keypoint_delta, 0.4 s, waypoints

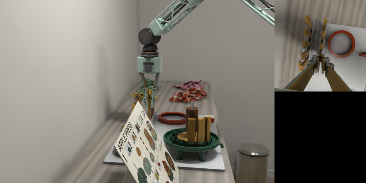R 61 435 1632, 0 100 0, 99 0 -17, 10. Base. Camera 558, 0 22 97, 100 1 0

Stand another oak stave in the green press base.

R504453492510500499491500503 B500500500
